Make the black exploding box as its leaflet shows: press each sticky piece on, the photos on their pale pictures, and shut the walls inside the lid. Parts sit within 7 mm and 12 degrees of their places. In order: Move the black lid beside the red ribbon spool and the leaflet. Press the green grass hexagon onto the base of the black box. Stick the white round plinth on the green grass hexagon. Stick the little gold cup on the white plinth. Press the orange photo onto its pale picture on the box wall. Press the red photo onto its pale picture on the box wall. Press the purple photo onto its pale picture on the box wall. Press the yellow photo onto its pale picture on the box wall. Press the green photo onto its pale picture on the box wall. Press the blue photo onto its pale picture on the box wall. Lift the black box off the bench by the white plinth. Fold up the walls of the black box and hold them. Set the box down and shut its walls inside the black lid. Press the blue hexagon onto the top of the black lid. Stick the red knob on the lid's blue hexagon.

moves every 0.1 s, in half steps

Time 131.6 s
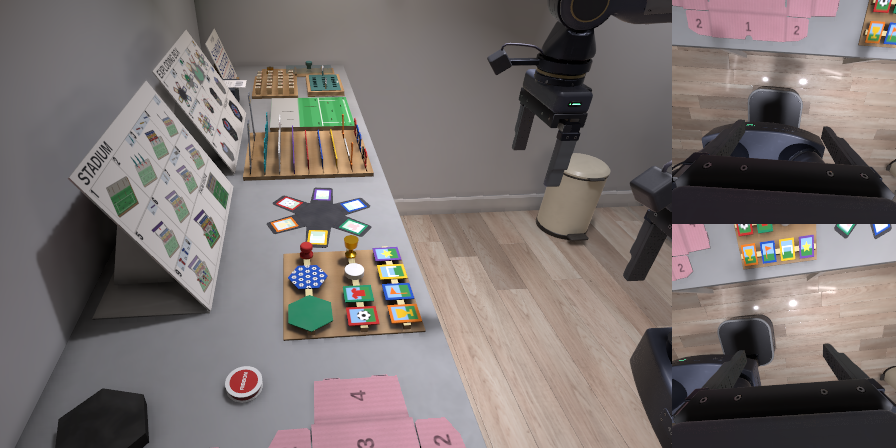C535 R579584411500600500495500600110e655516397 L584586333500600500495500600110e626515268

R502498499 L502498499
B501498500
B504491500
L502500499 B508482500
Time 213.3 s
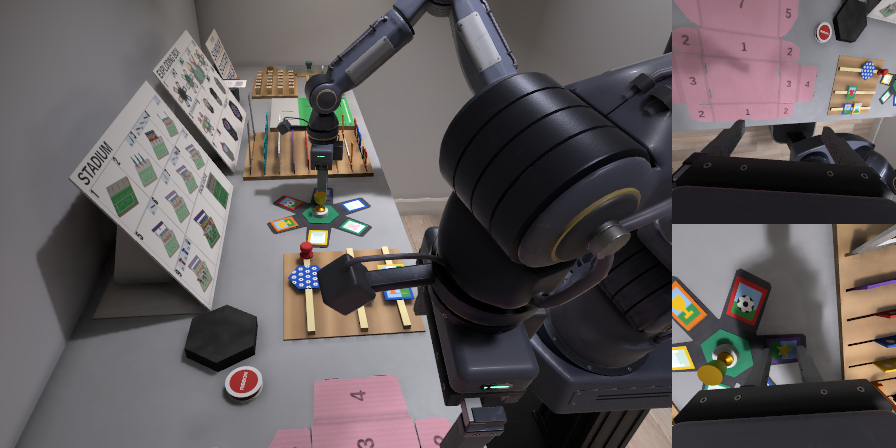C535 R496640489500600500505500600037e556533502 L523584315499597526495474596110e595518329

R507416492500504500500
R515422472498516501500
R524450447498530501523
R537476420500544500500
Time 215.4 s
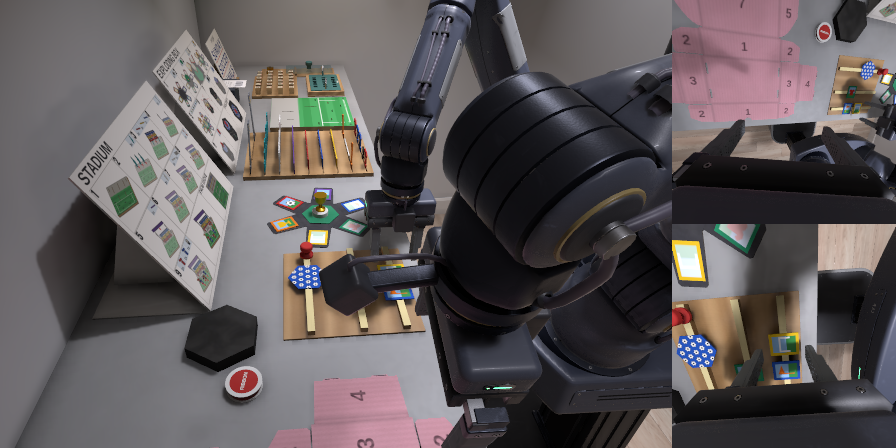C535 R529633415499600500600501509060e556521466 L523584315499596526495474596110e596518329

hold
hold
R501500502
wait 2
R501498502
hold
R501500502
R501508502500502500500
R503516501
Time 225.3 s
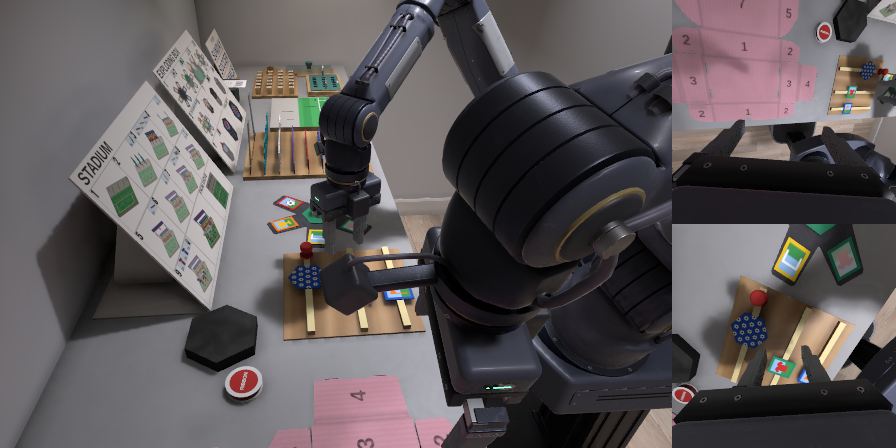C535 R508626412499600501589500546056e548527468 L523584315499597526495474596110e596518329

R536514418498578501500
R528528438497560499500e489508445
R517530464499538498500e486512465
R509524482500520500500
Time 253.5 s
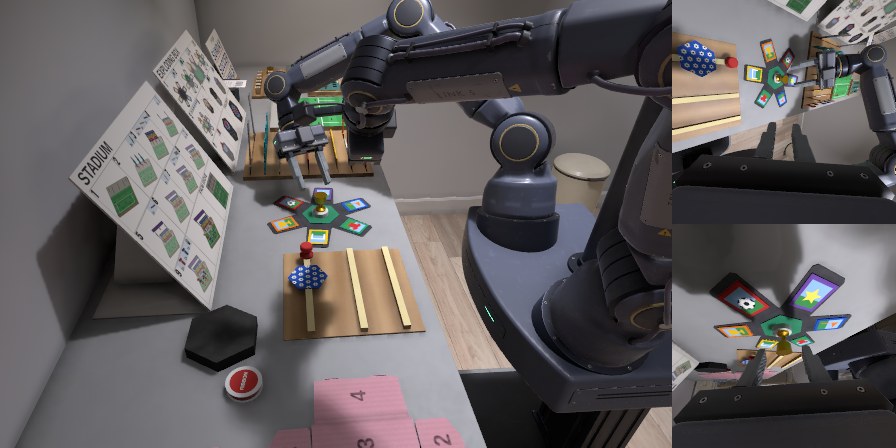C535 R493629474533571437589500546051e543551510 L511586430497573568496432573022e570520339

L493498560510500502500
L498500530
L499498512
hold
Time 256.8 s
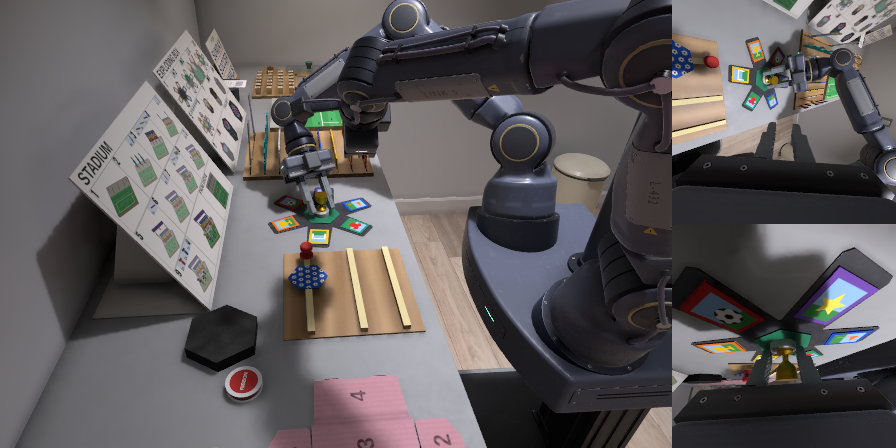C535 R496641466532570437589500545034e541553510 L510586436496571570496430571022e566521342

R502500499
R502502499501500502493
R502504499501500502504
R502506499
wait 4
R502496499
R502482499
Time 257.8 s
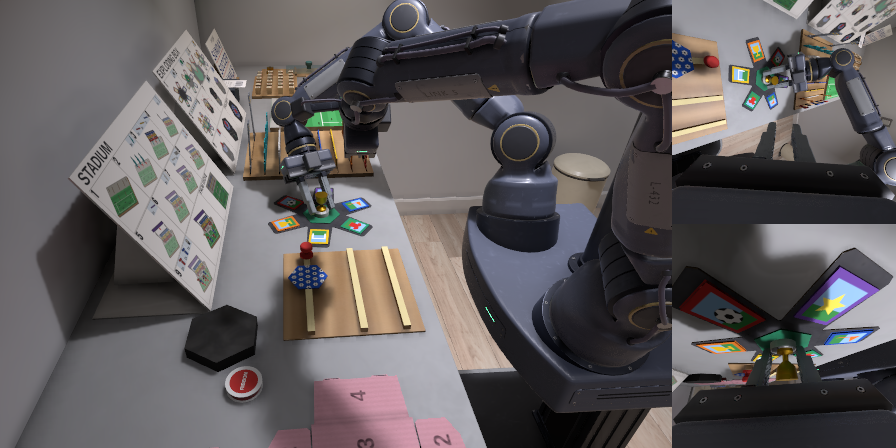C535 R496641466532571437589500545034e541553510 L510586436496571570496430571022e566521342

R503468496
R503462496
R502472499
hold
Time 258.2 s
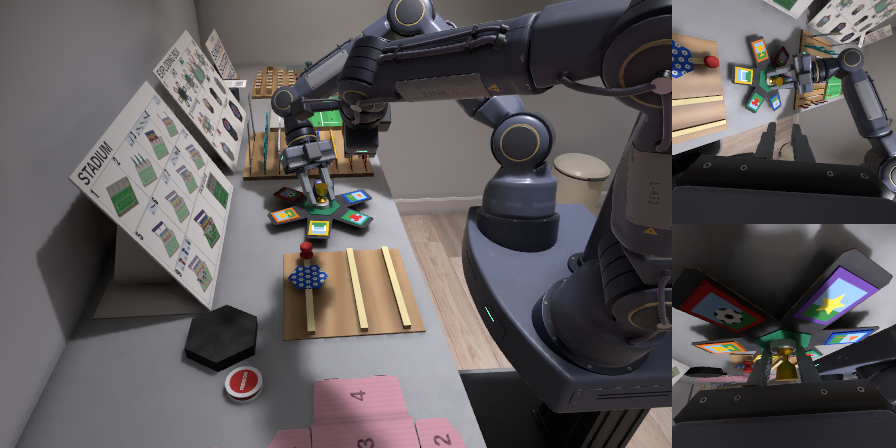C535 R497635466532571437589500545034e543550509 L510586436496571570496430571022e566521342

R502496499
hold
hold
R502488499
R501476497
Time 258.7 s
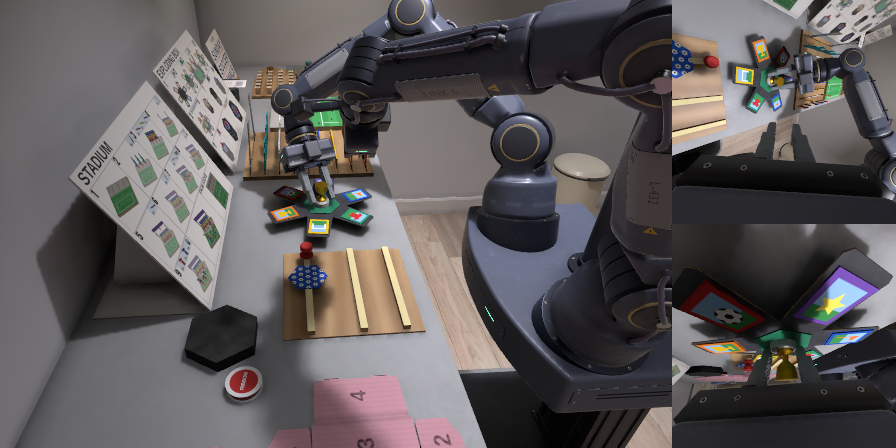C535 R497634466532571437589500545034e543549509 L510586436496571570496430571022e566521342

R502450490500502500500
R500428479500506500500 L503500496503500501500
R499414460500514500500 L501500493505500502500
R499412442500520500500e536454483 L494500485512500501500
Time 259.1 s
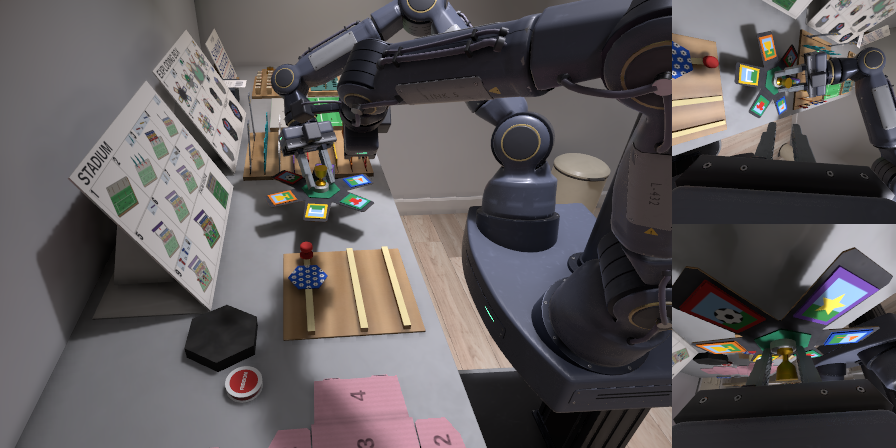C535 R496621462529571436591500541034e548542506 L510587436496570571497428570022e566522341

R497410427500524500500e541454478 L488504468525500500500
R497410418500528500500 L476510447541500501500
R498412415499530498500 L468514426557500501500e471554411
R497416418499528498500 L461514414567500503500e460574399
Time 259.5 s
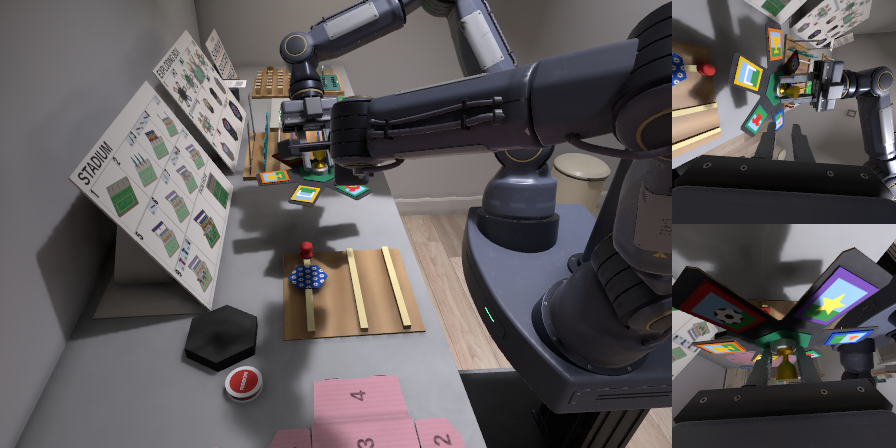C535 R495603446516571432597500522034e557532500 L505588426496548588497412548022e563528329

R497426429498524501500 L460512412566498506500
R498436440498522501500 L461510414564498505500
R499456460500516500500 L473506435548500504500
R500472475500510500500 L481504456533500503500
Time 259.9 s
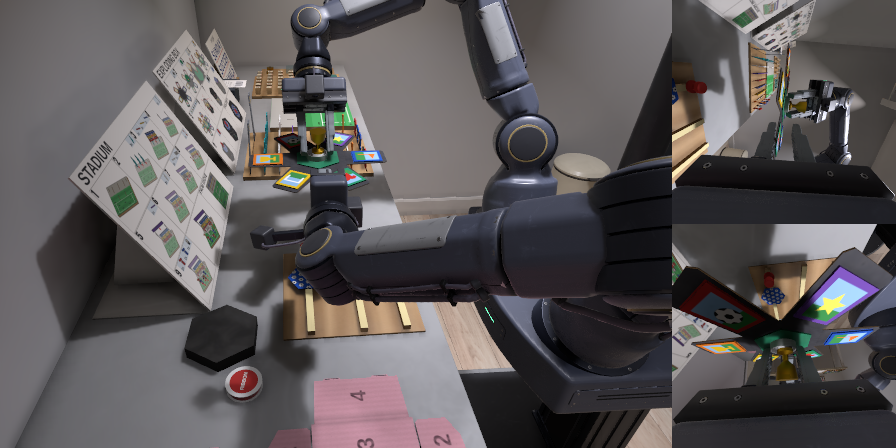C535 R494590433505571430600499507034e564526496 L497591409494507600499400507022e555547310

R502488490 L492500481517500502500
hold
hold
hold
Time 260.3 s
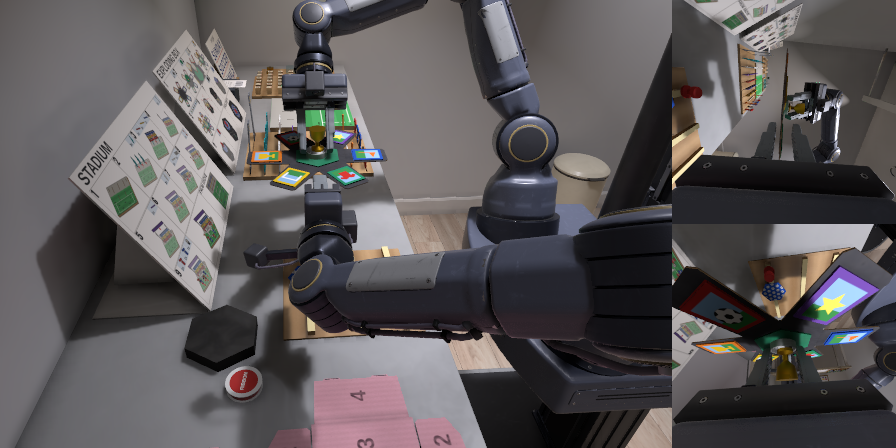C535 R494588432504571430600499505034e564525495 L496591407494499600500400499022e553551308

hold
hold
R502500504 L504500503
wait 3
L501498511
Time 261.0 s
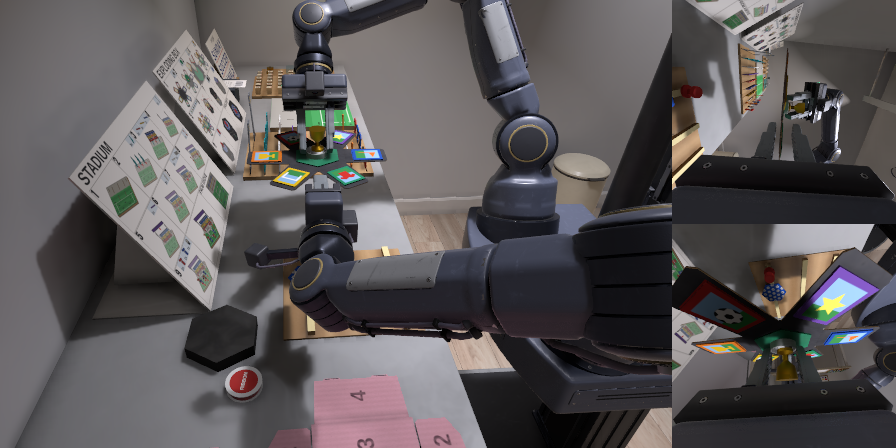C535 R494588432504571430600499505034e564525496 L496591407494499600500400499022e553551308

L501498522
L498496544
L499496562
L498496573503500501500
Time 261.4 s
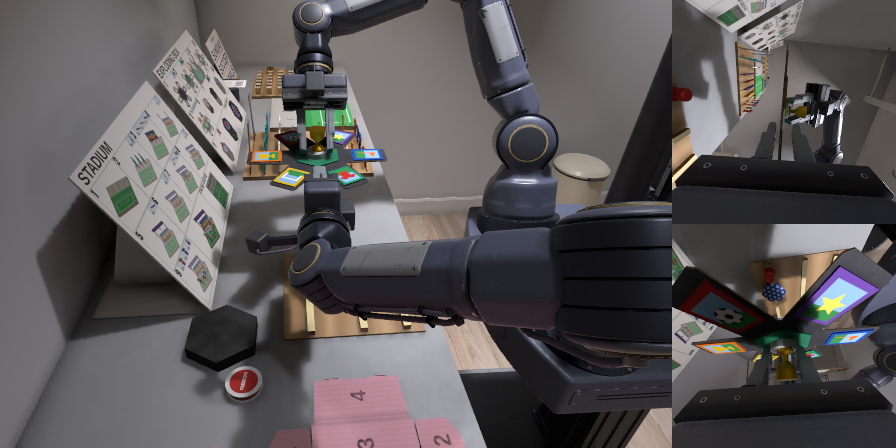C535 R494588432504571430600499505034e564525496 L496591415494499600500400499022e549553311

L498496573
L499498555
L501498536
L500498518
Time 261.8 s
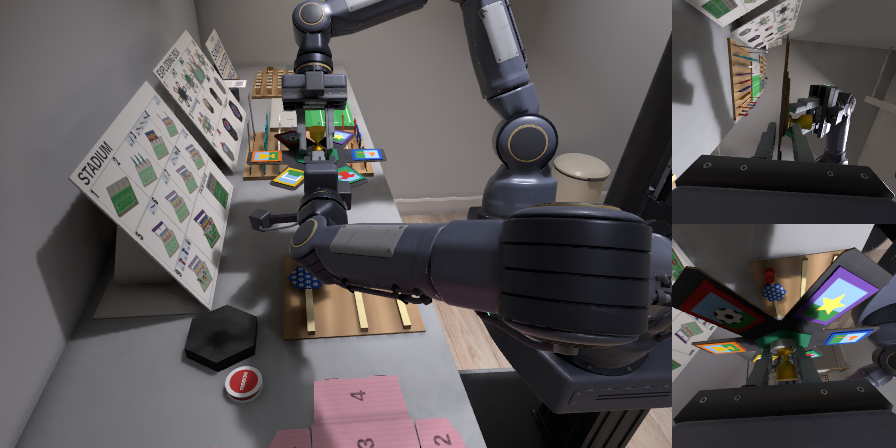C535 R494589432504571430600499505034e564525496 L495591427494498600500400498022e543556315

hold
L502498499
L504498498500500500478
hold
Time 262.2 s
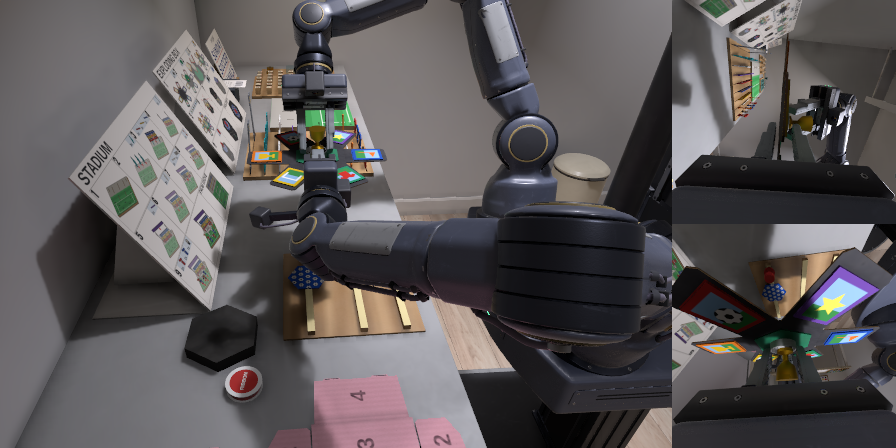C535 R494588432504571430600499505034e564525496 L495591428494498600500400498022e542556316

L502498499
hold
hold
hold
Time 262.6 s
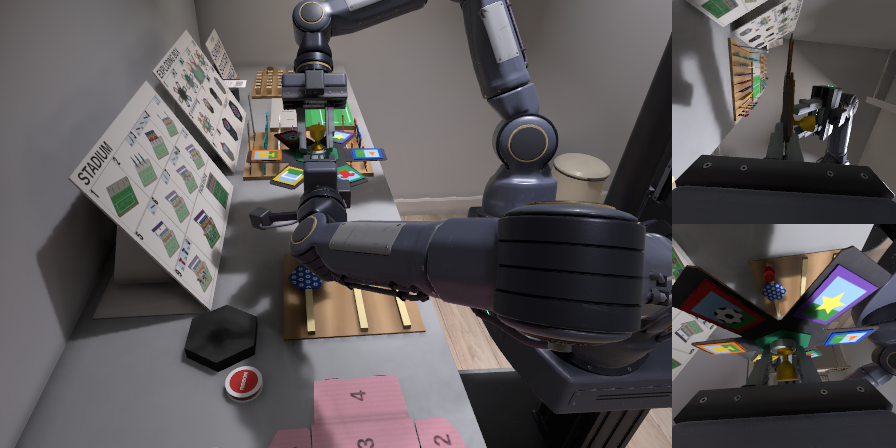C535 R494588432504571429600500505034e564525496 L495591428494499600500400499002e542556316

hold
hold
R503502501501500502516
hold
hold
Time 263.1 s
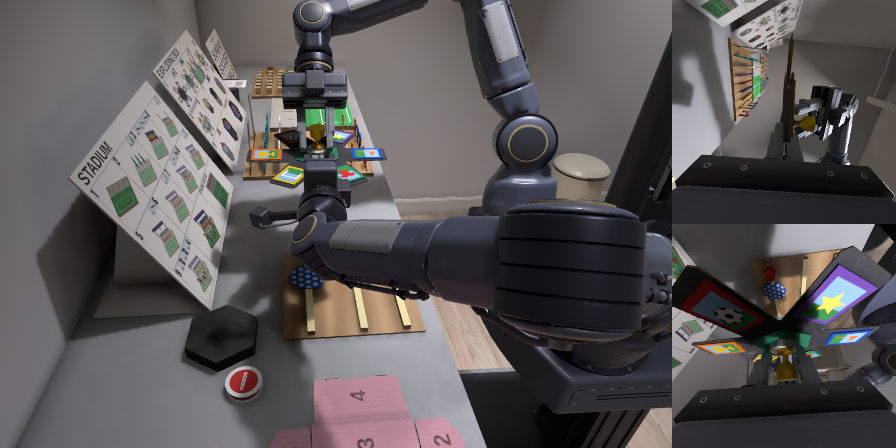C535 R494588432504570429600500505034e565525496 L495591428494499600500400499002e543555316

R502504499502500499500
hold
hold
R501498511498500501500
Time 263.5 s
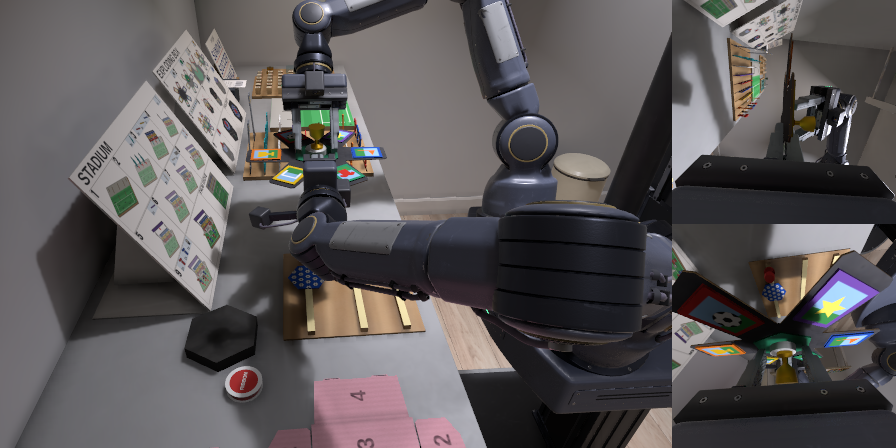C535 R494588432504571430600500506050e564525495 L495590428494498600500400498002e543556316

R501494527496500500500
R500492547493500499500
R501490565491500500500
R500492577487500500540
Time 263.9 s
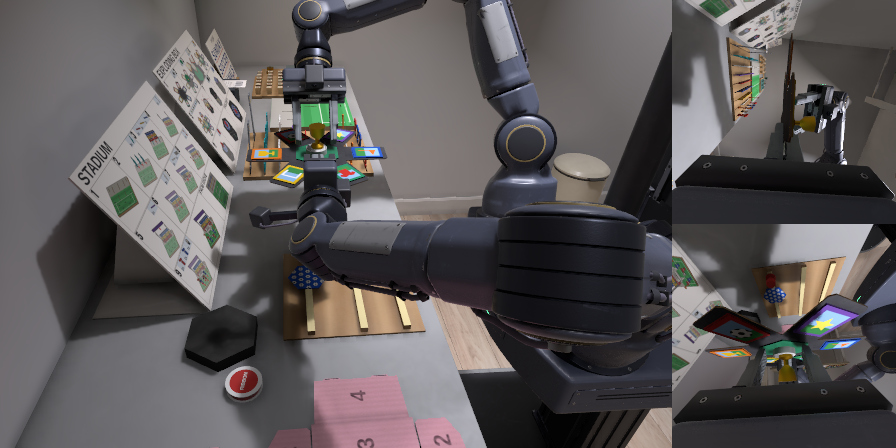C535 R494587441504568426600500505050e566526498 L495590428494498600500400498002e542556316

R499492584481500499540
R498498585474500498540
R498502582470500498540
R499508571465500498540
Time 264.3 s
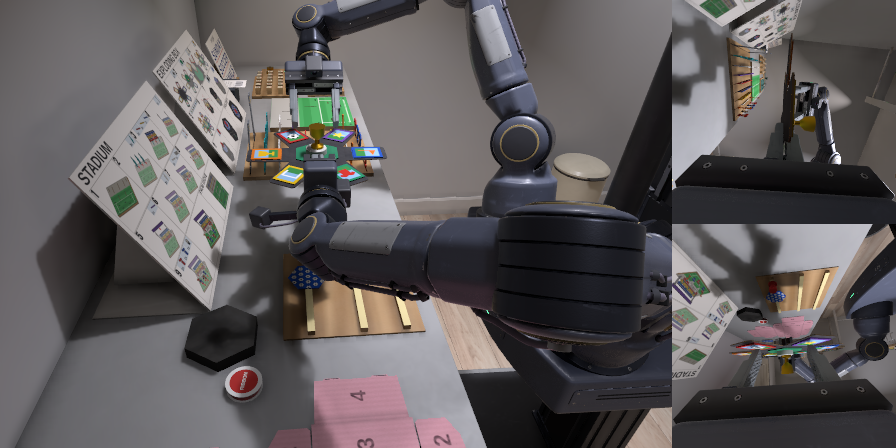C535 R493587459505554416600500505072e565530504 L495590428494498600500400498002e542556316

R499514550462500497538
R501526527458500497500e470556550
R502538512456500498500
R502540499453500498500
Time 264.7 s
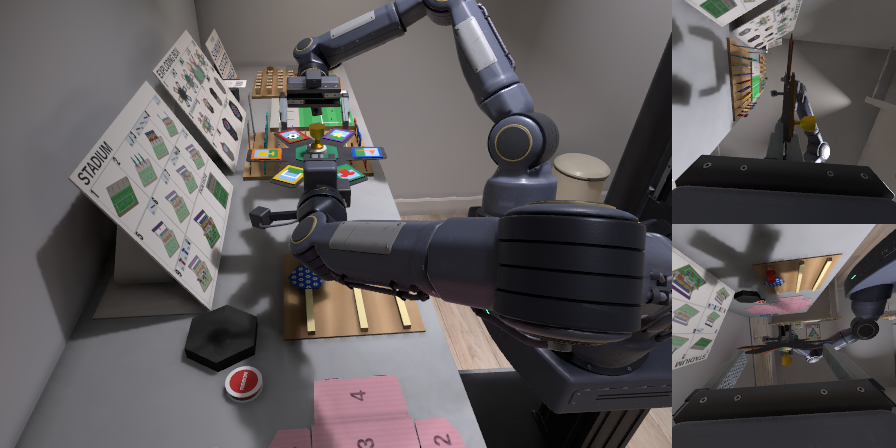C535 R493592467505526404600500505110e559541514 L495590428494498600500400498002e542556316

R503530480456500498500
R504516457461500498500
R506506434465500498500
R506502418471500497500
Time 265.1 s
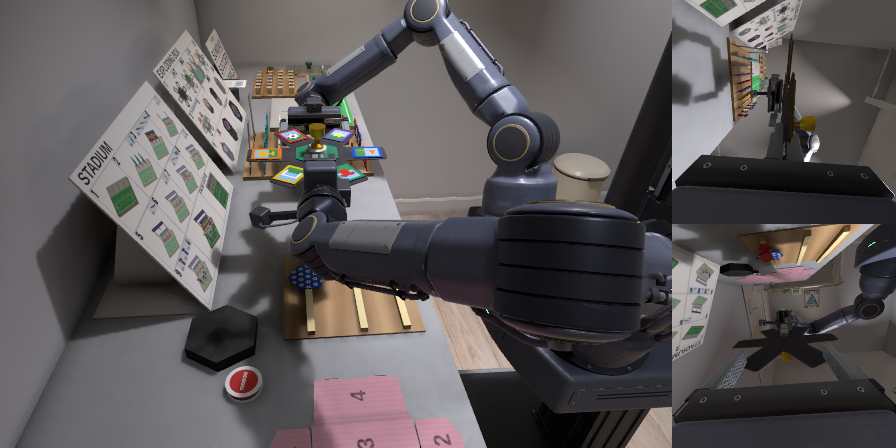C535 R493597459505497400600500505110e553552520 L495590428494498600500400498002e542556316

R508496412479500500500
R508492412487500500500
R508488412491500500500
R505488425495500498500
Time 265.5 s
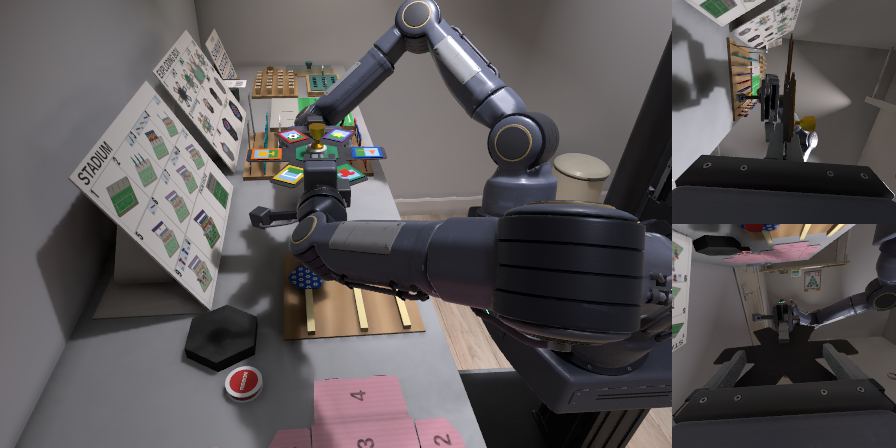C535 R494596440505485401600500505110e548555518 L495590428494498600500400498002e542556316

R506486447497500499500
R504486469498500501500
R504486482
R503488489
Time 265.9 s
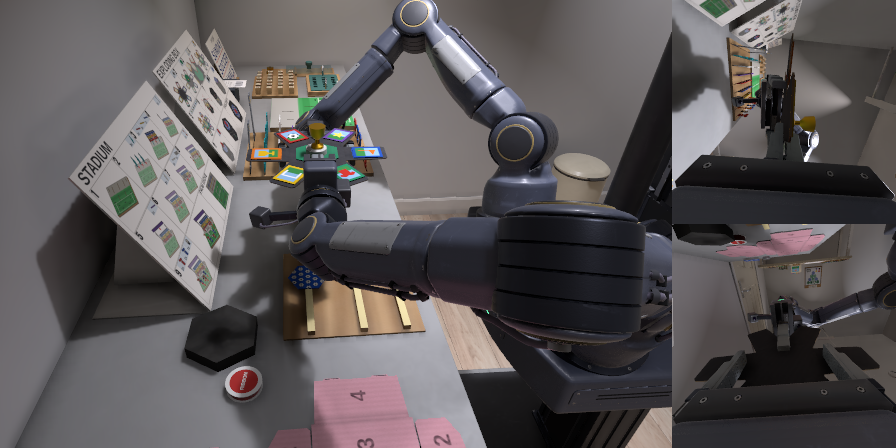C535 R495593432505483402600500505110e547554516 L495590428494498600500400498002e542556316

R502486492502500499500
R501484493504500500500
R502484495507500501500
R503484494510500502500
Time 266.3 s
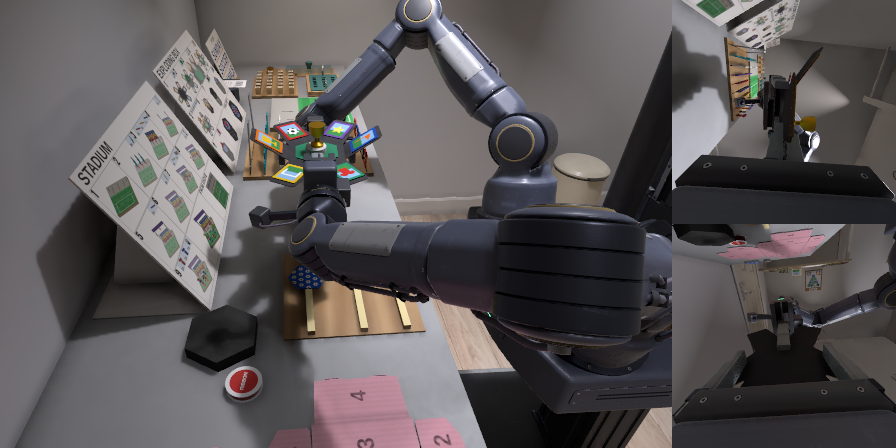C535 R495591431505486401600499505110e548551515 L495590428494497600500400497002e542556315

R502486492513500502500
R502490492517500502500
R502494492519500501500
R502496492522500502500
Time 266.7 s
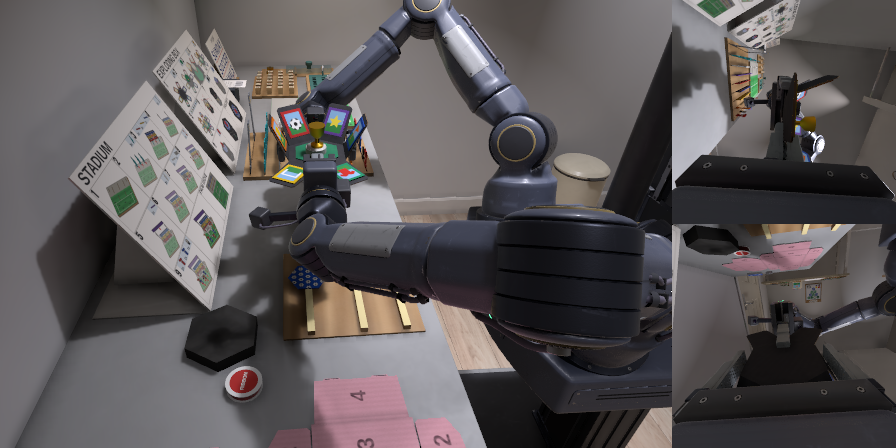C535 R495590430505497400600500505110e551545512 L495590428494497600500400497002e542556315

R502500492524500503500
R503502494524500503500
R503502494523500501500
R502502495523500501500
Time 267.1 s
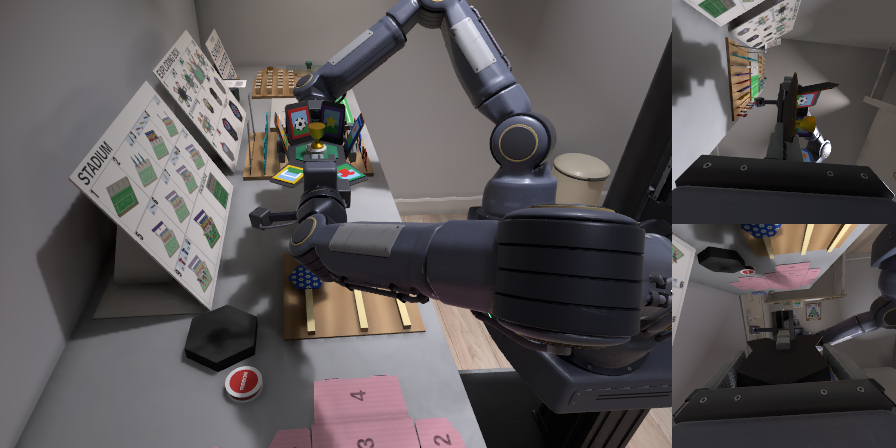C535 R495590429505514401600500505110e554539508 L495590428494497600500400497002e542556315

R502502495521500500500
R503502496514500501496
R501500497507500501500 L503500501500500500500
hold
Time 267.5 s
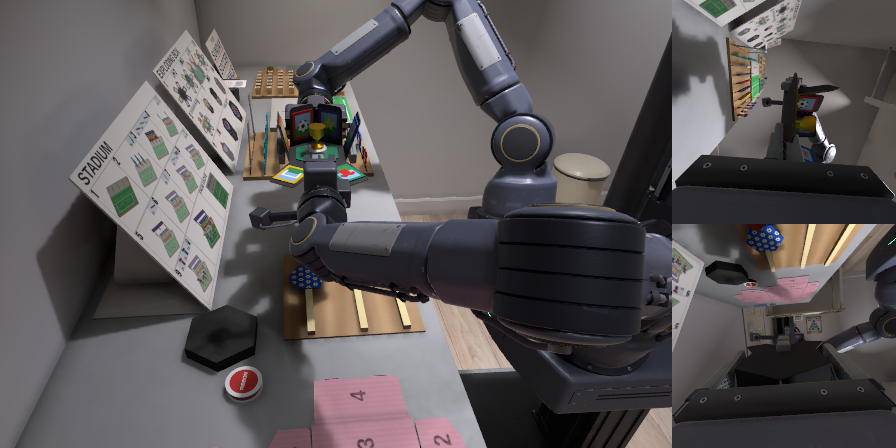C535 R495590428505524403600500505110e556536505 L495590428494497600500400497002e542556315

hold
hold
R504498498500500500496
hold
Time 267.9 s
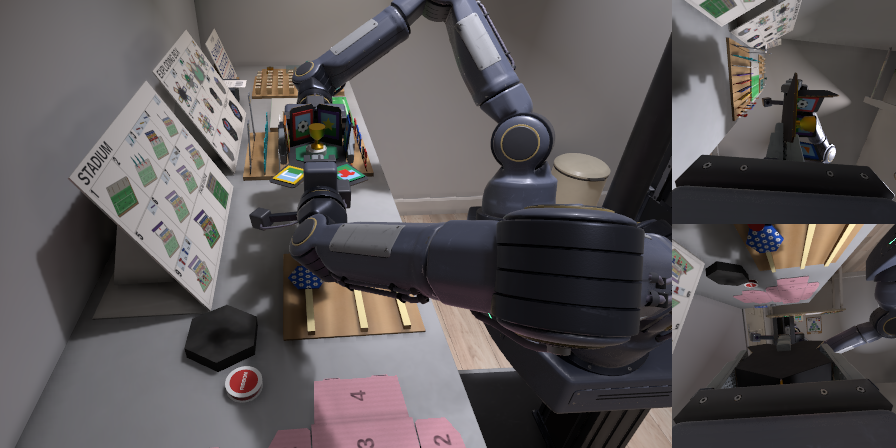C535 R495590428505524403600500505102e556536505 L495591428494497600500400497002e542556315

R502500499500500500496
hold
R502500499501500502496
hold
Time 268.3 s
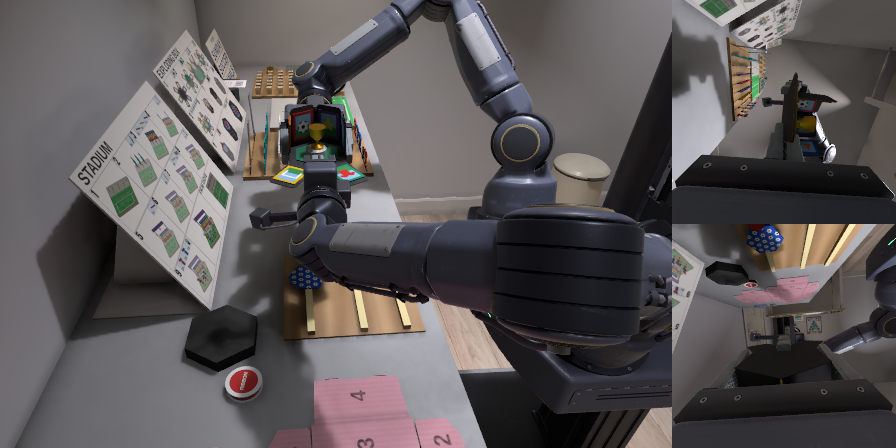C535 R495591428505524403600500505097e556536505 L495591428494498600500400498002e542556315

hold
hold
R503498501500500500496
hold
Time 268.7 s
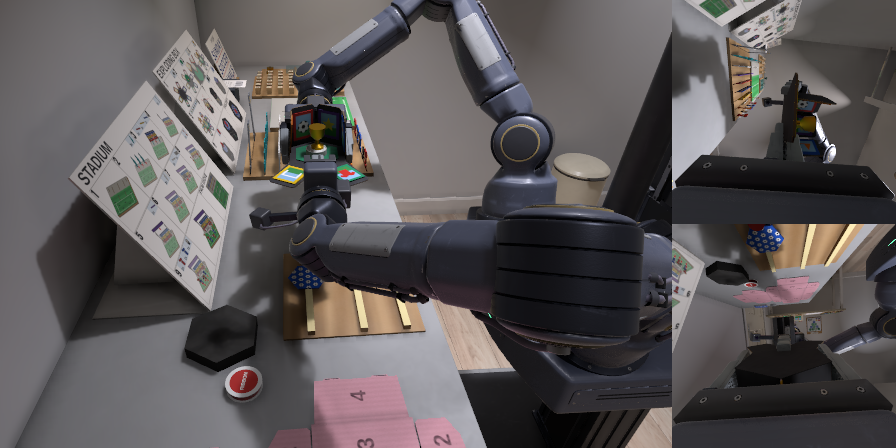C535 R495590428505524403600501505097e556536505 L495591428494498600500400498002e542556315

hold
L502498499
hold
hold
R503500496
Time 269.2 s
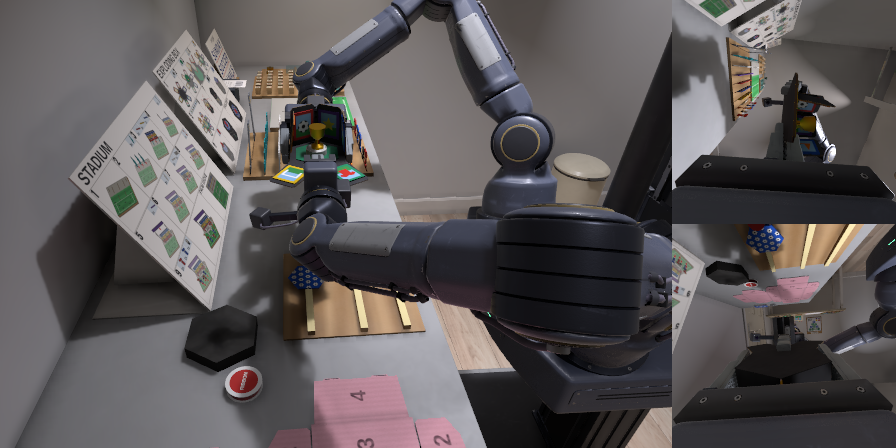C535 R495590428505524403600500505097e556536505 L495591428494498600500400498002e542556315

hold
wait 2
L503498501500500500524
hold
hold
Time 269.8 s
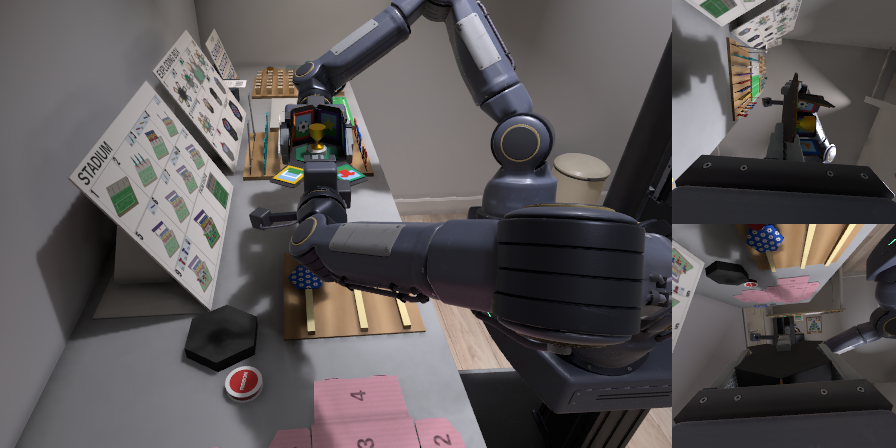C535 R495591428505524403600501505097e556536505 L495591428494498600500400498006e542556315

hold
hold
hold
L503498494
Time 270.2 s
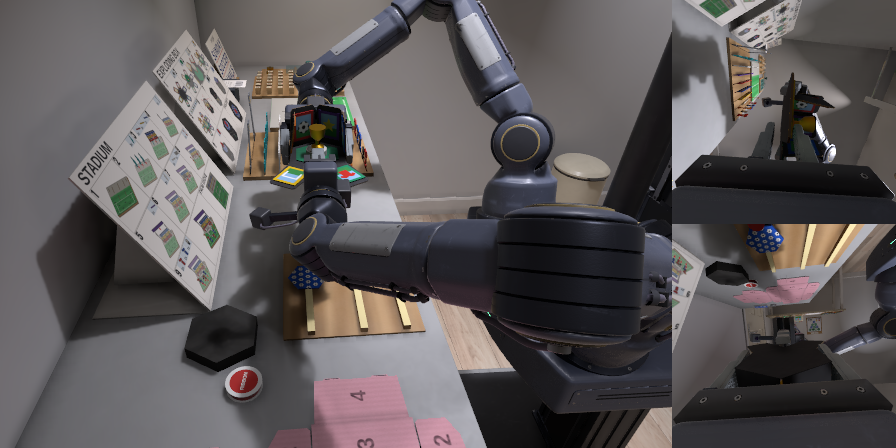C535 R495591428505524403600501505097e556536505 L495591428494498600500400498026e542556315

L503498480
L504498457498500501540
L505498432497500499540
L504500418495502503540
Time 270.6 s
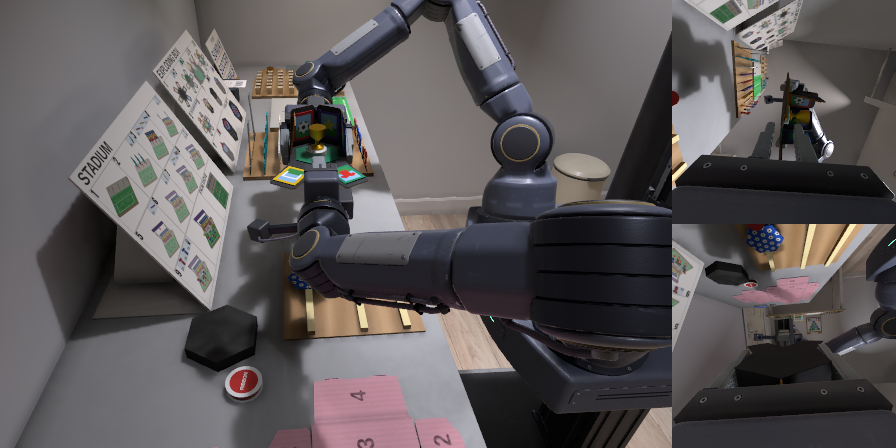C535 R495591428505524403600501505097e556536505 L495590417494499600500400499033e547553312

L500508423489508508540
L491518439479518516540
L479530457470528525540
L472542468463536533540
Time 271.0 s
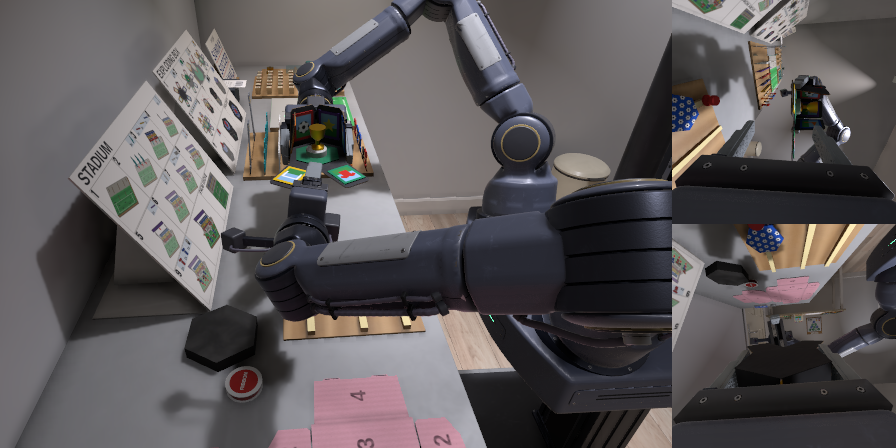C535 R495591428505524403600501505097e556536505 L492595405508516598515402515090e550550312

L464550467457540539527
L462552466455542540500
L460552462452544541500
L459552461452544541500
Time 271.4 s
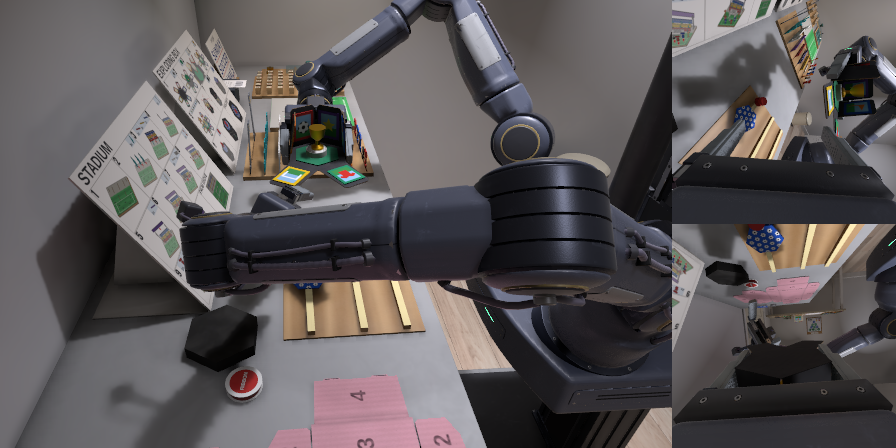C535 R495591428505524403600501505097e556536505 L484606398527551582549420534110e540552323

L456552460453544543500
L453554459453546543500
L453550459453544543500
L453548459454544540500
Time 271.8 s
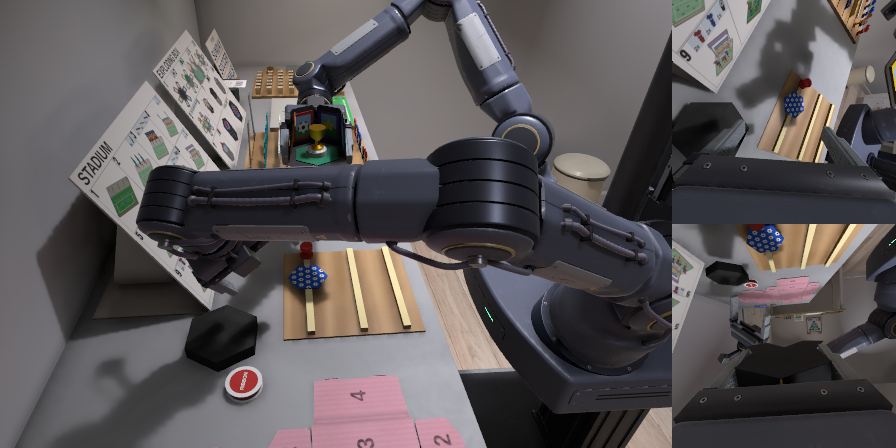C535 R495591428505524403600501505097e556536505 L473617389527583549581453535110e532554336

L450548456452544541500
L449546459454544540500
L449542459456544541500
L456536464462536536500
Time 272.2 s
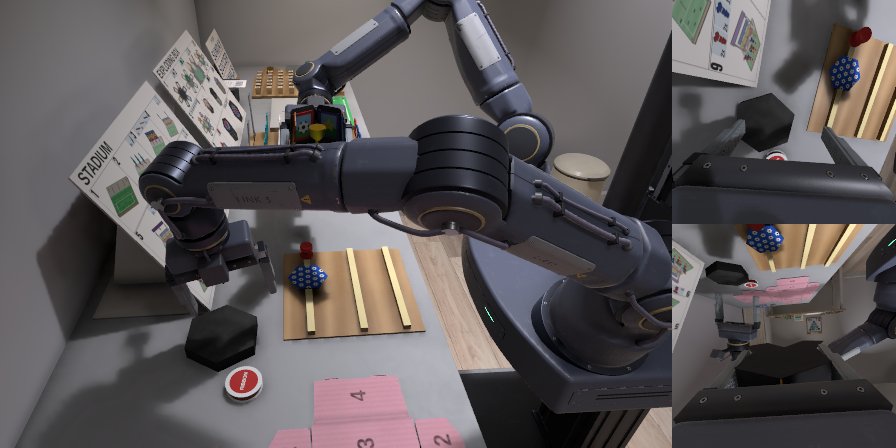C535 R495591428505524403600501505097e556536505 L462627380511599513598487517110e529554347

L464526471470530529500
L478516484481520519500
L491508491
L499502498497502504500
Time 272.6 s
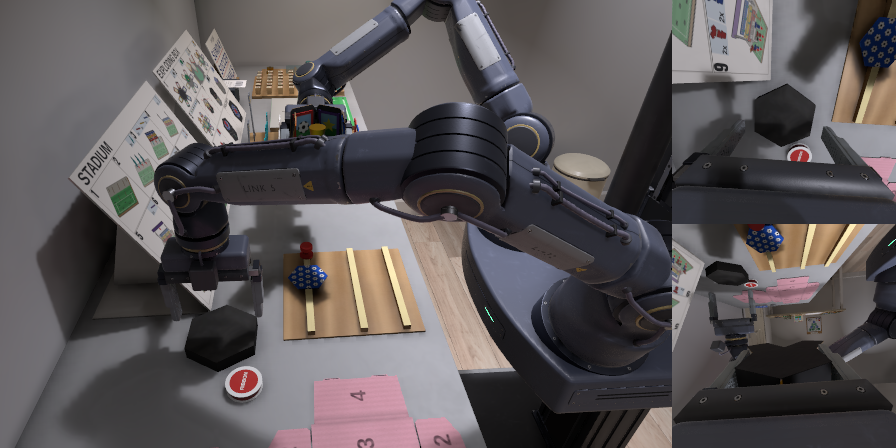C535 R495591428505524403600501505097e556536505 L458630377500600500600500506110e530552350

hold
hold
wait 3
L502506499
L502516499
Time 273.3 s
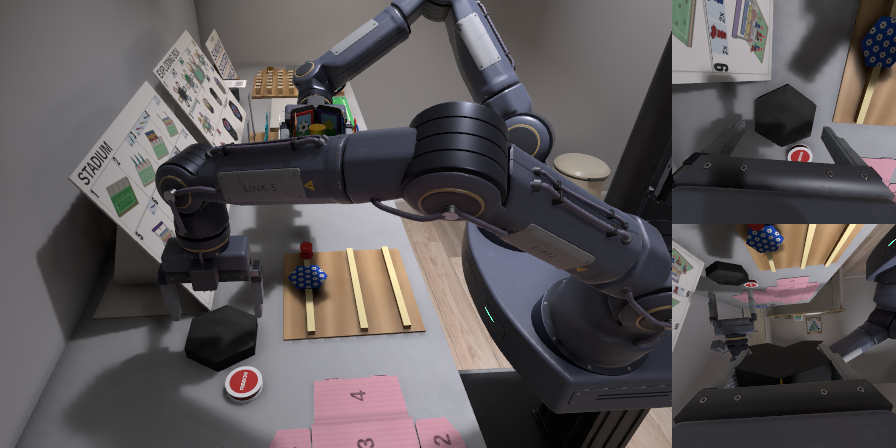C535 R495591428505524403600501505097e556536505 L458630377500600500600500506110e530552350

L504532498
L504544498500502500500
L502546499
L503542501
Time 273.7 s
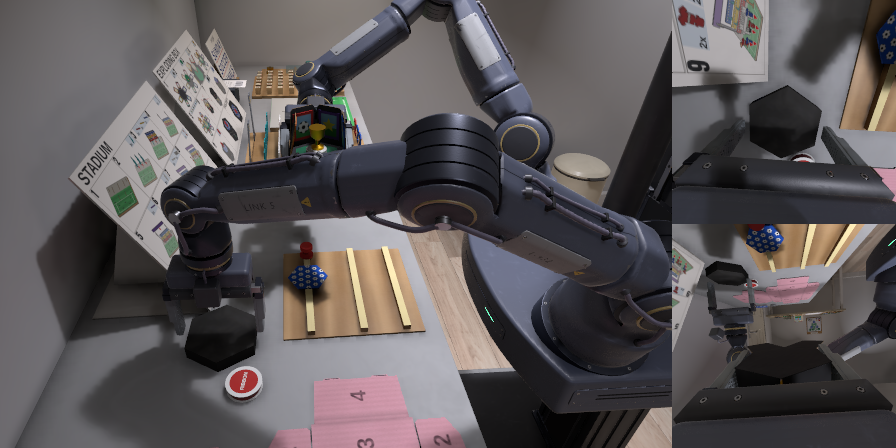C535 R495591428505524403600501505097e556536505 L458639377500600500600500505110e528555350

L503526501
L502512499500500500495
hold
hold
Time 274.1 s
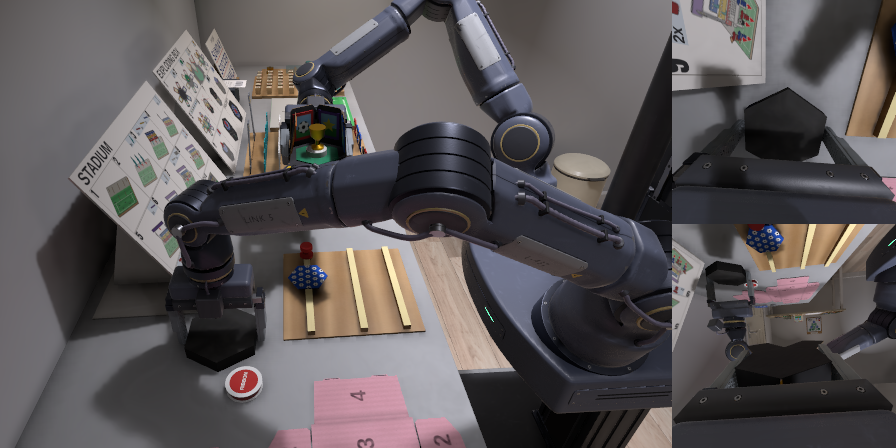C535 R495591428505524403600501505097e556536505 L458643377500600500600500505110e527557350

hold
L503498501500500500495
hold
L502498499500500500495
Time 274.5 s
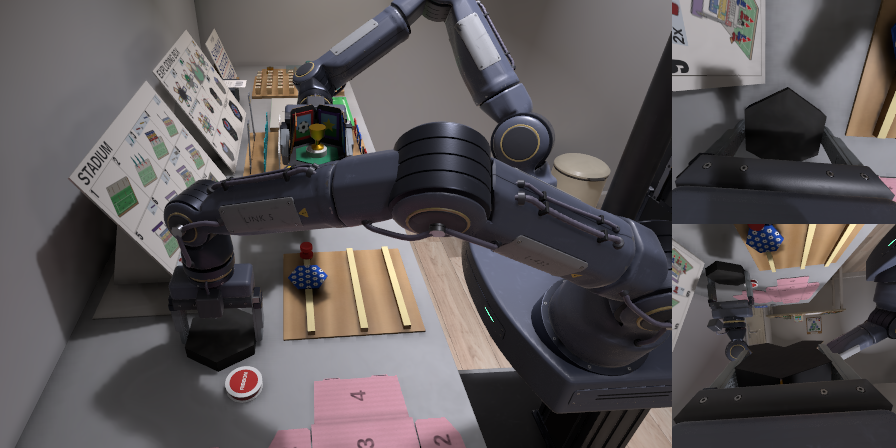C535 R495591428505524403600501505097e556536505 L458643377500600500600500505102e527557350

hold
L502496499500500500495
L502486499
L503470501503500501505
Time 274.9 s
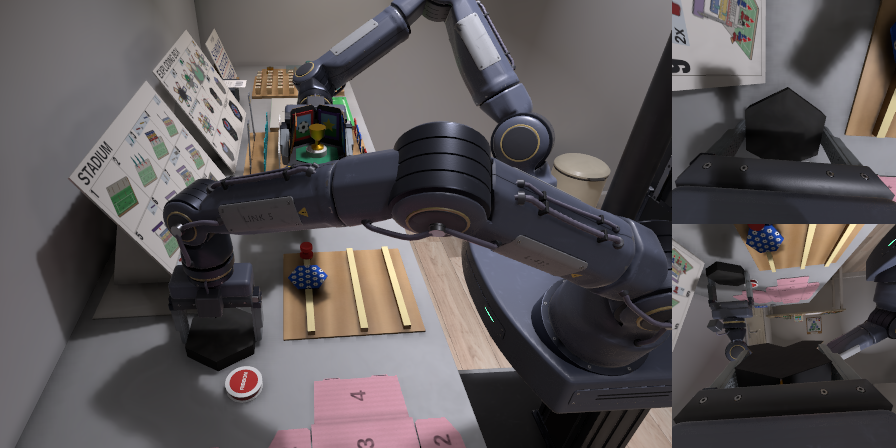C535 R495591428505524403600501505097e556536505 L458642377500600499600500505100e527557350

L508450502507500501500
L515440508514500501500
L529448516530500502500
L541460526548500502500
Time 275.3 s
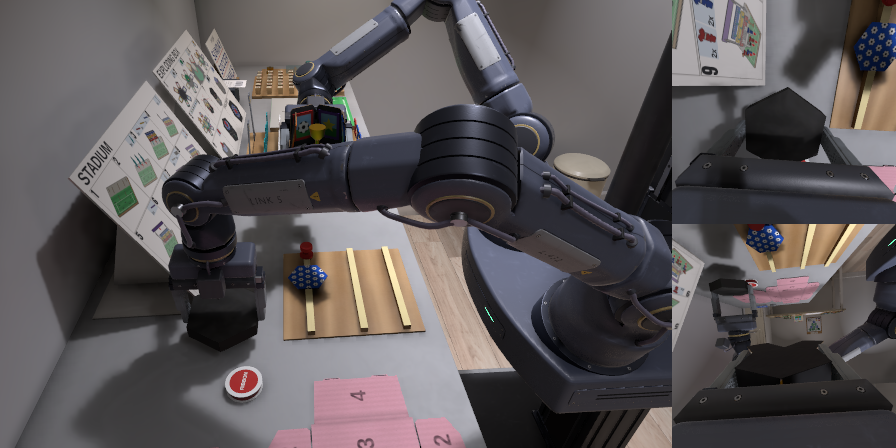C535 R495591428505524403600501505097e556536505 L461631379499599511600500505100e532551345

L554466535564500502500
L563466541573500502500
L565466542576500503500
L566462540577500504500
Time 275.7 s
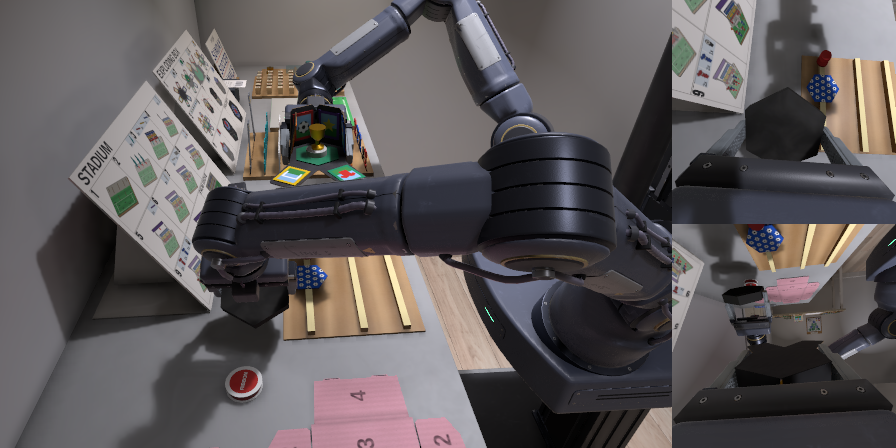C535 R495591428505524403600501505097e556536505 L473625387498582556600499505100e542549324

L567460537577500504500
L567458537579500504500
L566456535579500504500
L564456532577498504500
